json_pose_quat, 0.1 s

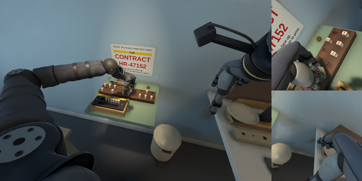R 423 -38 1128, 0 0 -100, 100 0 0, 96, tips 15 -12 123, 21 106 124, 4 106 125, -13 107 122, -28 104 102. L 529 332 894, -1 0 -100, -97 23 1, 3, tips 15 -33 125, 16 -58 126, 7 -44 67, -10 -41 59, -21 -41 54. Camera 120 43 1352, 62 38 -69, 52 -85 0
{"right": {"position": [0.423, -0.038, 1.128], "rotation": [0.000, -0.707, -0.707, 0.000], "gripper": 0.096, "thumb": [0.015, -0.012, 0.123], "index": [0.021, 0.106, 0.124], "middle": [0.004, 0.106, 0.125], "ring": [-0.013, 0.107, 0.122], "little": [-0.028, 0.104, 0.102]}, "left": {"position": [0.529, 0.332, 0.894], "rotation": [0.004, 0.622, -0.783, -0.004], "gripper": 0.003, "thumb": [0.015, -0.033, 0.125], "index": [0.016, -0.058, 0.126], "middle": [0.007, -0.044, 0.067], "ring": [-0.010, -0.041, 0.059], "little": [-0.021, -0.041, 0.054]}}

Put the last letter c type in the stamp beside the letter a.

{"right": {"position": [0.424, -0.038, 1.128]}, "left": {"position": [0.515, 0.346, 0.898], "rotation": [0.004, 0.488, -0.873, 0.000], "gripper": 0.000, "thumb": [0.016, -0.040, 0.123], "index": [0.017, -0.052, 0.124], "middle": [0.007, -0.044, 0.066], "little": [-0.021, -0.041, 0.053]}}
